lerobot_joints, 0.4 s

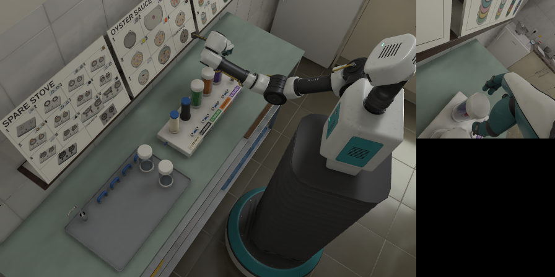R joints 42 6 66 -34 -108 83, 537 -390 208, 0 1 -100, -14 -99 0, 66, tips 14 6 125, 24 88 126, 6 87 125, -10 40 64, -22 40 57. Torso joints 452. Base. Camera 353 784 1485, 8 -51 -86, -96 -27 8
{"j1.pos": 42.3, "j2.pos": 6.4, "j3.pos": 66.2, "j4.pos": -33.9, "j5.pos": -108.1, "j6.pos": 82.8, "grip.pos": 69, "thumb_x.pos": 14.4, "thumb_y.pos": 6.3, "thumb_z.pos": 124.5, "index_x.pos": 24.2, "index_y.pos": 87.5, "index_z.pos": 125.7, "middle_x.pos": 6.1, "middle_y.pos": 87.4, "middle_z.pos": 125.4, "ring_x.pos": -10.1, "ring_y.pos": 40.0, "ring_z.pos": 63.8, "little_x.pos": -22.0, "little_y.pos": 39.6, "little_z.pos": 57.1, "t1.pos": 451.5, "forward.pos": 0.0, "left.pos": 0.0, "turn_left.pos": 0.0}

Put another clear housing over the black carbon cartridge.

{"j1.pos": 39.5, "j2.pos": 4.9, "j3.pos": 76.3, "j4.pos": -33.2, "j5.pos": -104.2, "j6.pos": 65.2, "grip.pos": 69, "thumb_x.pos": 14.6, "thumb_y.pos": 6.6, "thumb_z.pos": 124.5, "index_x.pos": 24.5, "index_y.pos": 87.4, "index_z.pos": 125.6, "middle_x.pos": 6.1, "middle_y.pos": 87.0, "middle_z.pos": 125.3, "ring_x.pos": -10.1, "ring_y.pos": 40.0, "ring_z.pos": 65.8, "little_x.pos": -21.0, "little_y.pos": 39.7, "little_z.pos": 58.5, "t1.pos": 451.5, "forward.pos": -0.2, "left.pos": -0.2, "turn_left.pos": 0.0}
